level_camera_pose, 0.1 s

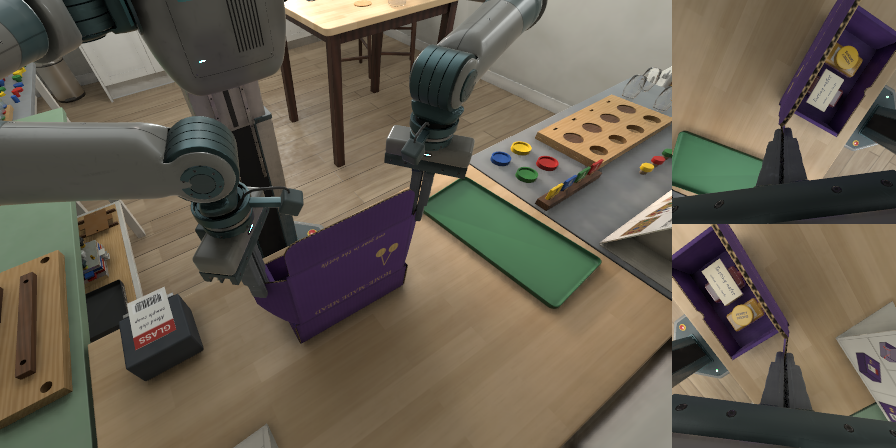R -147 464 280, 1 100 1, -16 1 -99, 3. L 131 464 437, -1 100 0, -93 0 37, 2. Base. Camera 674, -4 75 66, 100 5 0
R463616320501600501484501401003 L533616359499600500407500537002 B500500500

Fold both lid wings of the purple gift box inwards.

R463617322500600500461500408000 L531616361500600500401500513000
